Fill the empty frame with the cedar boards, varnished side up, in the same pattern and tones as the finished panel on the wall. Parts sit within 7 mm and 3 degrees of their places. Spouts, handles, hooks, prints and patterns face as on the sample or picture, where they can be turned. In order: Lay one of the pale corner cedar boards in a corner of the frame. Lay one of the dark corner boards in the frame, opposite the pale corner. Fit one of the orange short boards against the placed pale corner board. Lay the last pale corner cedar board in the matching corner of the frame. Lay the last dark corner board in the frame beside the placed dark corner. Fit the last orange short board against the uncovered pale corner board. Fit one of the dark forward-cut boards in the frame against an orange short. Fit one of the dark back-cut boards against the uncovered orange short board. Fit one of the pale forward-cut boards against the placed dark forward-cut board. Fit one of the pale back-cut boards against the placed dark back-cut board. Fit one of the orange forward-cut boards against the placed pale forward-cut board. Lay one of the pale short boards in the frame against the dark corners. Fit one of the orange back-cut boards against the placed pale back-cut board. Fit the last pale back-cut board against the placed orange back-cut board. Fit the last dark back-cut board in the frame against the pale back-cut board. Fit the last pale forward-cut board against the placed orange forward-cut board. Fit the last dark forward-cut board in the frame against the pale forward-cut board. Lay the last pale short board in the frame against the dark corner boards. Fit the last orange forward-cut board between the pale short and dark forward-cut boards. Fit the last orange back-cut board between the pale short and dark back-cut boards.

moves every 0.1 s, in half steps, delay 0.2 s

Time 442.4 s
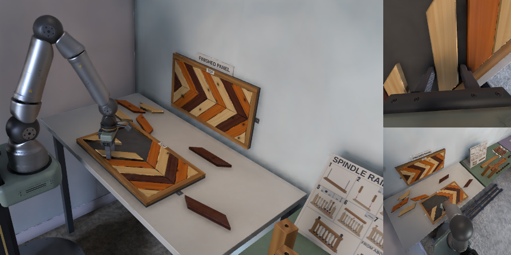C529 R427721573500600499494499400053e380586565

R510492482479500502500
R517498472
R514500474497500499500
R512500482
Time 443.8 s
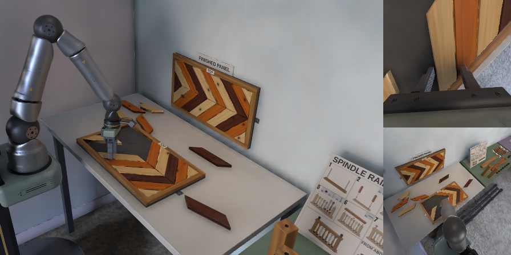C529 R430717569499599483494483402053e378586570

R519476485502502499500
R545478463502508499500
R573484444504514499500
R592492429504516499500
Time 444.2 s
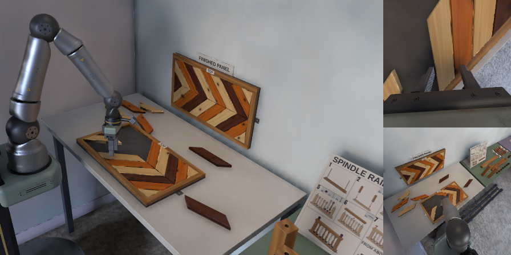C529 R434713566499599484493484402053e378585567

R600496422504516499500
R600498419504516499500
R602500418506518498500
R603500420505518497500
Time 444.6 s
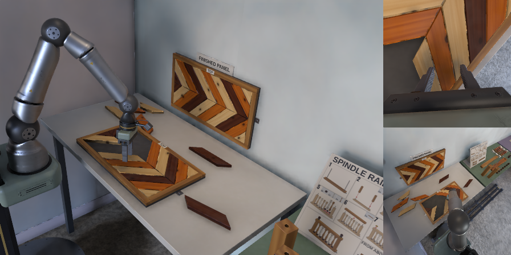C529 R454711551497599488481488403053e393591566

R601500421505516497500
R601500421505516497500
R602500418505518497500
R601500421505518497500
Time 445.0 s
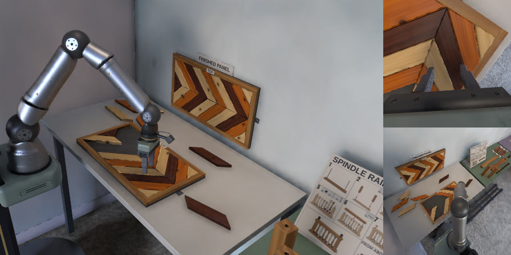C529 R477711533497600493468492406053e412601560

R601500421505516497500
R601504421505516497500
R600510422504518495500
R594516428502516496500
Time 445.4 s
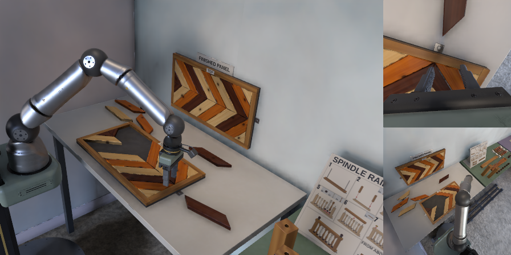C529 R500711515498600497456496410053e429616549

R582520436502514496500
R558524457502510496500
R531524477
R513522494502502499500
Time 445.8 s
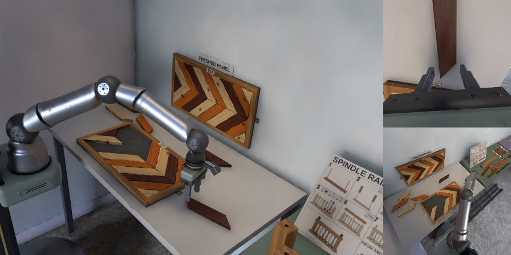C529 R519715500499600499446499416053e440635535

R504524499
R500524500
R499522503499500498500
R500518500
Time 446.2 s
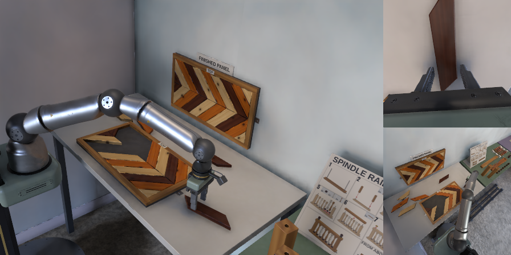C529 R522720499500600501444500417053e442639534

R500512500
R500506500
hold
hold
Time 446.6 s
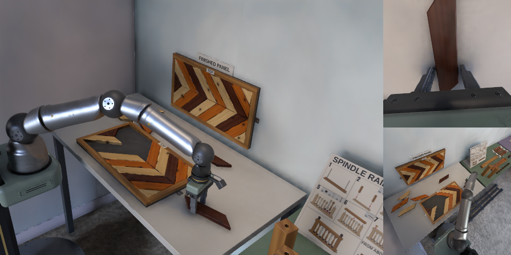C529 R522723499500600500444501417053e442640534

hold
R500500500500500500460
R500500500500500500460
R500500500500500500460
R500500500500500500490
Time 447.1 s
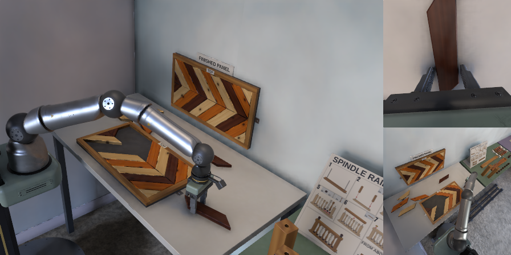C529 R522723499500600500444501417043e442640534

R500492500500500500490
R500480500500500500490
R497466502
R488458508500498500500
R471458524500496500500e480448535
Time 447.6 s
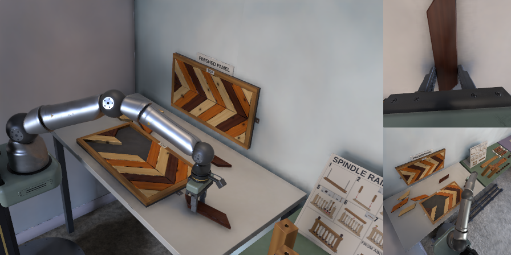C529 R522721499500600500444501417043e441637534

R444466546500492500500
R424476567498488501500
R413486575498486501500
R408494578501486502500
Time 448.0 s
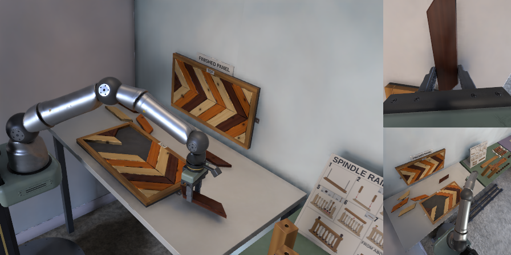C529 R513713506501600500448501414043e433622545

R406498579501486502500
R406500579500486500500
R406500579500486500500
R408498578499486503500
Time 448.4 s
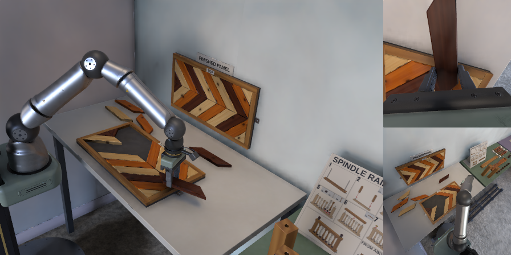C529 R492711523501600500458501409043e418605555

R408500578499486503500
R406500579501486502500
R406498579501488502500
R408500578500486500500
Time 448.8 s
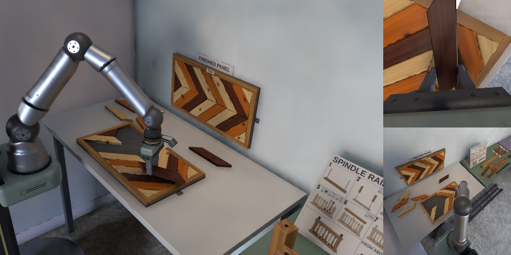C529 R471711541501600500468500405043e401594560

R408500578500486500500
R408498578501486502500
R408500578501486502500
R408502578500486500500
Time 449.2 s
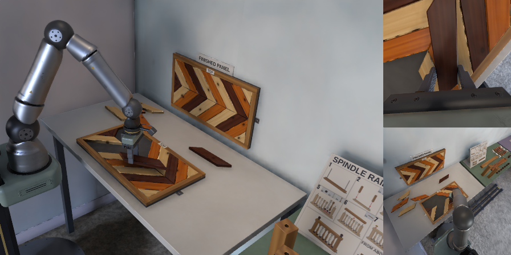C529 R450711558501600500478500402043e385586561

R406502579500486500500
R411506576501488502500
R418512568501488502500
R437516554500490500500
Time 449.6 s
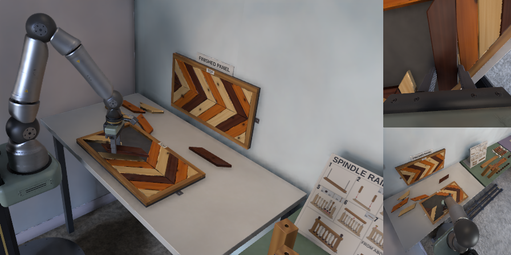C529 R429712575501600500489500401043e373582560

R463516531
R483512514501498502500
hold
hold
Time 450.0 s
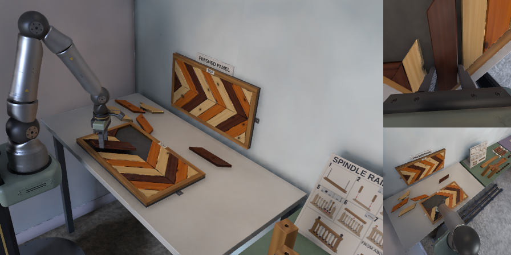C529 R417715585501600500494500400043e371582561

hold
hold
hold
R500510500
R500520500499498498500
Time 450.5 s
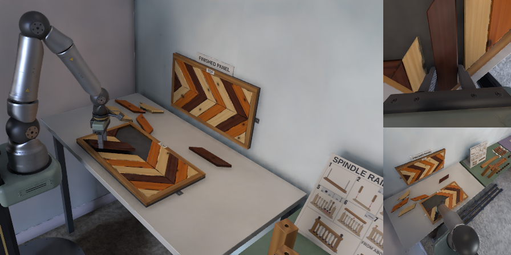C529 R417715585500600501494501400043e371582561

R501524502
R498520501
R500514500
R500508500
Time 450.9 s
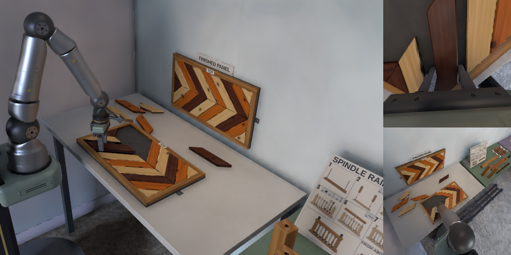C529 R417720585501600500495500400043e374584565

hold
hold
R500500500
hold
R500500500500500500510
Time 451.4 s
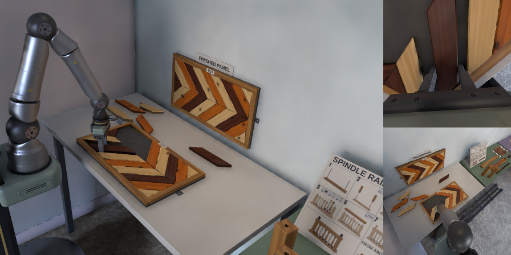C529 R417721585500600500495500400043e375584566

R500500500500500500509
hold
hold
R500500500497500499500
R498492501484500501500
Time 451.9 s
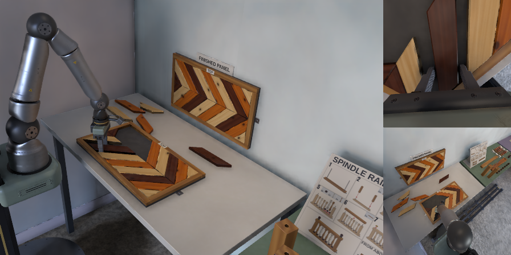C529 R417721585500600500495500400052e375584566

R497484499471502503500
R507488488475502502500
R517496475487500502500e499508520
R517498472494500502500e503504508
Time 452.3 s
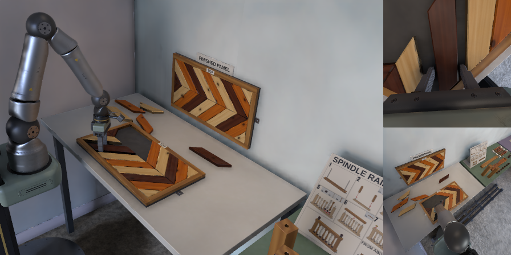C529 R416719585500599486495486401052e372585572

R510500479
R506500487
R500500493
hold
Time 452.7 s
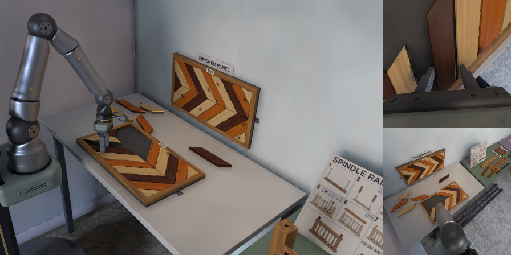C529 R420719580499598482495482402052e373586572

hold
R499496503500500500500
R500492507502500499500
R500486507
R502484506
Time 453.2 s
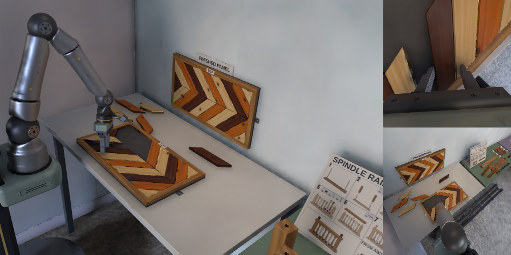C529 R420718580499598483495483402052e372585571

R501480512500502500500
R502476525503508501500
R503478558504518499500
R504484593504526499500
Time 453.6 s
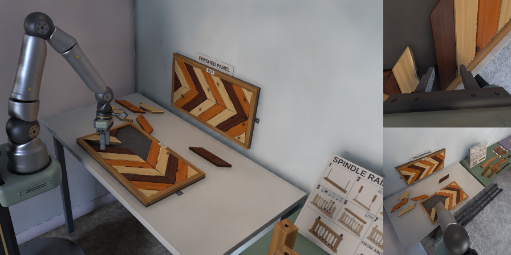C529 R420714582499599483493483402052e370584569

R506492618504530499500
R506496628506534498500
R505498631508536497500
R506500633509536496500
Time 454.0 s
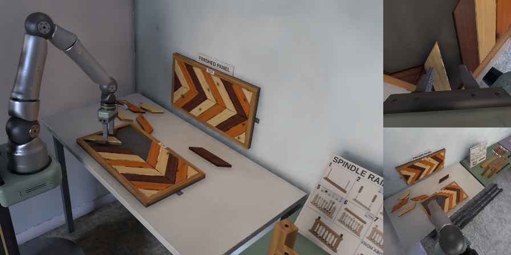C529 R421711604497599487473487405052e370588579

R506500633508536497500
R505502631508536497500
R507504630508536494500
R507508630507536493500
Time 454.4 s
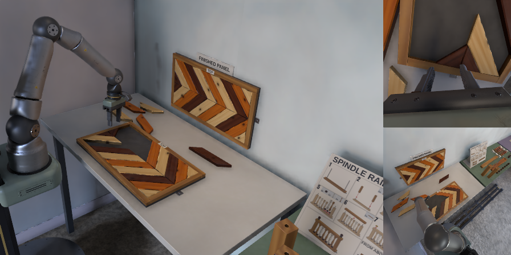C529 R421711633496600493447492415052e370596594

R506516621507532496500
R506522607505528497500
R506524570503520498500
R504522536503510498500
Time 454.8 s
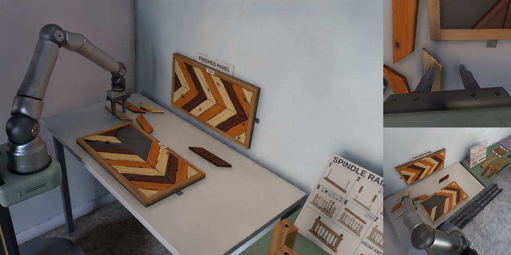C529 R422713661499600499427498432052e369608609

R504522514
R502524503
R502526499
R500524500
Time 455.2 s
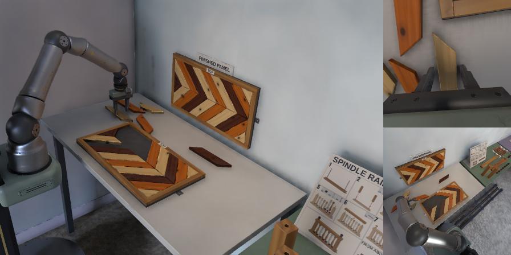C529 R423718668500600500422500437052e370612613

R500518500
R499510498
R500506500
R500502500
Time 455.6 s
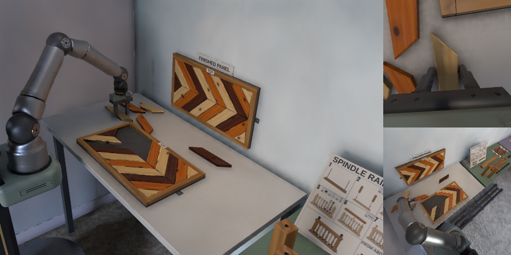C529 R423723668500600500422500437052e371614614

hold
hold
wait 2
R500500500500502500460
R500500500500502500460
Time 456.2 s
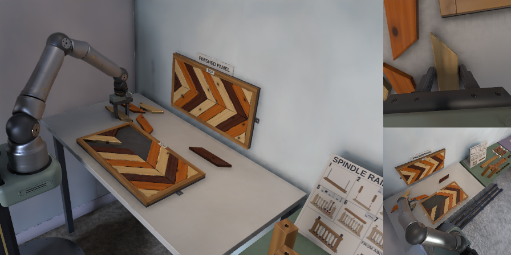C529 R423723668500600500423500437052e371614614

R500500500499500498460
R500500500500498500490
R500494500500500500490
R500482500500500500490
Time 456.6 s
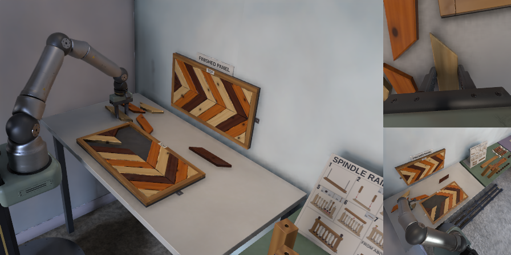C529 R423723668500600500422500437043e371614614

R501468497500496500500
R503458493500492500500
R510458482500480500500
R520466465500464500500
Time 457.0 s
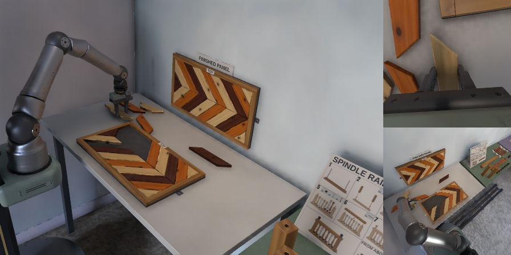C529 R423718668500600500424500436043e370611611

R527478451500450500500
R530486444500442500500
R532494443498438501500
R532498440498436501500
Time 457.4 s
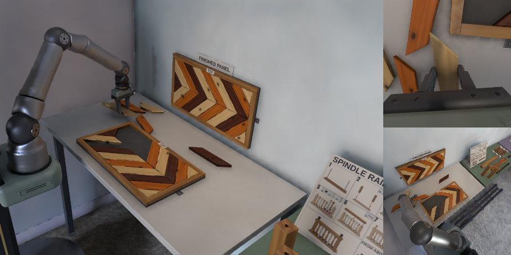C529 R428712659500600500447501415043e374604603

R532500440500436500500
R532498440500438500500
R532500440500438500500
R532500440500436500500
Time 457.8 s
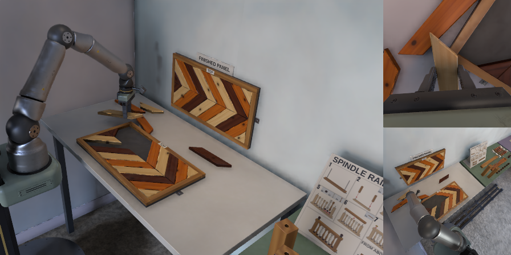C529 R435711646500600500493500400043e381600595

R531500441500436500500
R532500443500436500500
R532500440498436501500e522492468
R532498440498438501500
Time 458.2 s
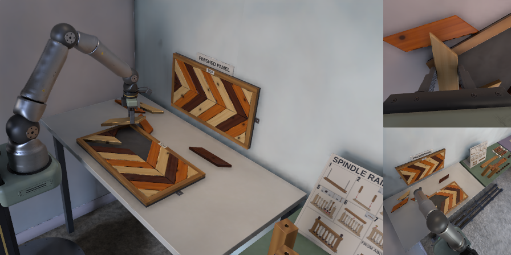C529 R442711633500600500540500408043e388597586

R531500441500436500500
R532500440500436500500
R532500440500436500500
R531502441500438500500
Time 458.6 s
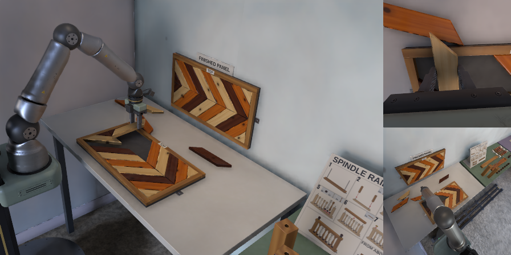C529 R450711620500600500579500438043e393595579

R530508444500440500500
R529512450500444500500
R523516458500456500500
R512514475500474500500
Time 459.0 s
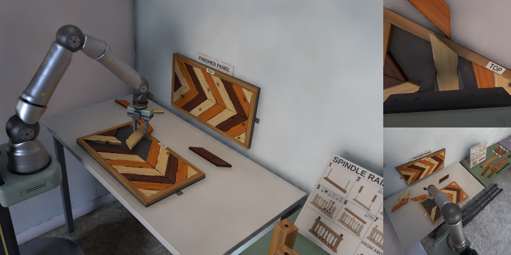C529 R457713607500600500598500481043e399595571

R505510489499488498500
R502504496499496498500
R500502500
hold
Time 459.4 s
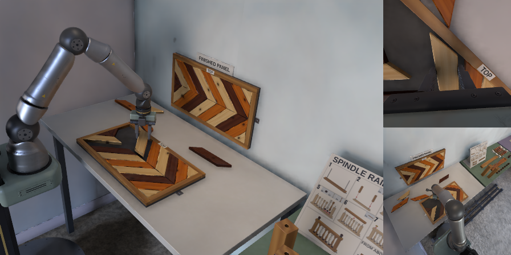C529 R459715603500600500600500498043e401596569

hold
R500510500
R500520500
R502524499500502500500
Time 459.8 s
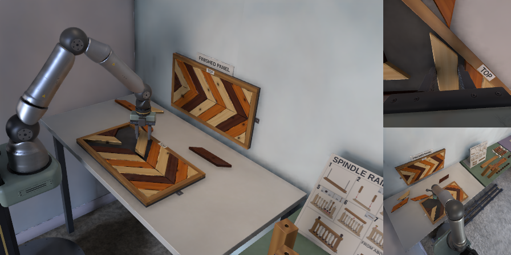C529 R459716603500600500600500499043e401596570

R502520499500506500500
R502514499500506500500
R500508500500504500500
hold
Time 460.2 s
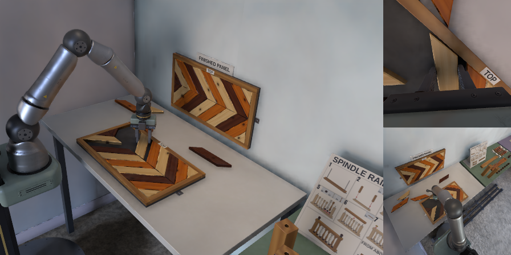C529 R460721603500600500600500496043e403598571

hold
R500502500501502502510
hold
R500500500500500500500
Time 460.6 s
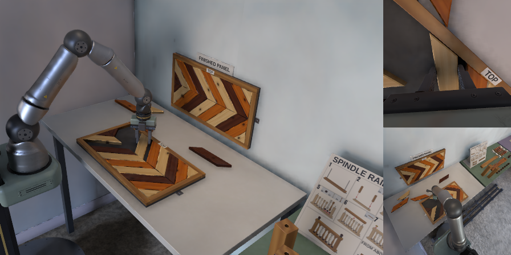C529 R459721603500600500600500494053e404599571

hold
R501494502499500491500
R500488507498500475500
R504486502500498471500
